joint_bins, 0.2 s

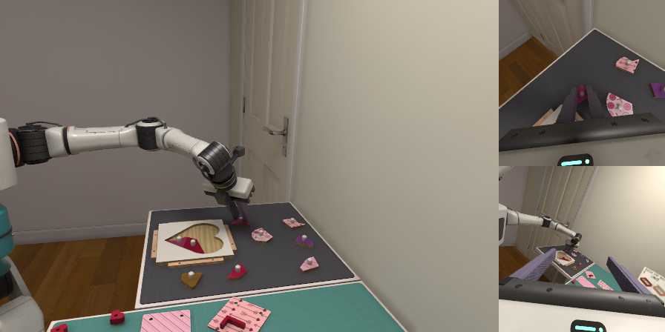R joints 43 31 17 120 -73 87 -27, 403 -157 319, 30 95 -7, 92 -27 27, 128. L joints 96 50 -98 71 -119 103 112, 541 529 28, -4 59 -81, 100 8 1, 23. Torso joints 205. Base. Camera 974 -218 435, -46 84 -28, 87 49 3

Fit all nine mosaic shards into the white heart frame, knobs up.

128 128 128 128 128 128 128 255 128 128 128 128 128 128 128 1 128 128 128 128
